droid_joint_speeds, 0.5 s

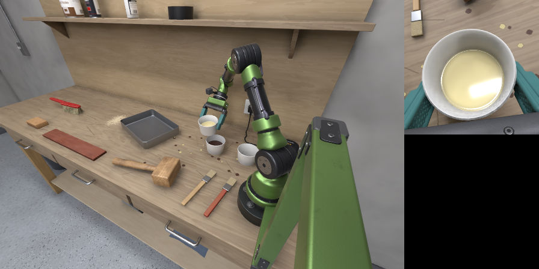R joints 36 36 -20 91 3 106 -4, 315 -228 127, 10 61 -79, 99 -15 0, 91. Camera 20 422 564, 38 -73 -57, -89 -46 0

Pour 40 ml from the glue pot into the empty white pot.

[0.05, -0.18, 0.03, 0.17, -0.48, -0.09, -0.49, 0.07]
